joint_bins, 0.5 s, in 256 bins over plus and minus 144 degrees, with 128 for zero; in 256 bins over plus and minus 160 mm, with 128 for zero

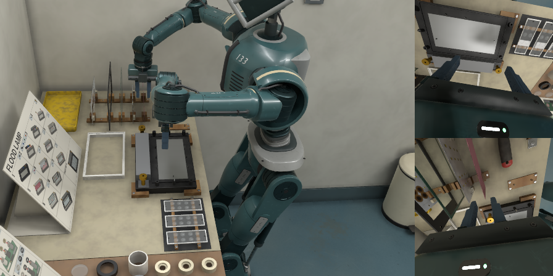R joints 80 67 -95 111 81 -78 138, 411 -314 148, 1 0 -100, -100 6 -1, 30. L joints 100 17 -109 115 -89 71 -89, 342 17 185, 1 0 -100, 9 100 0, 101. Torso joints 451. Base. Camera 428 1299 1124, -14 -79 -59, -99 13 7

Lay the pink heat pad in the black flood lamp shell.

126 135 128 123 129 131 114 71 134 118 135 130 136 131 171 255 129 128 128 128
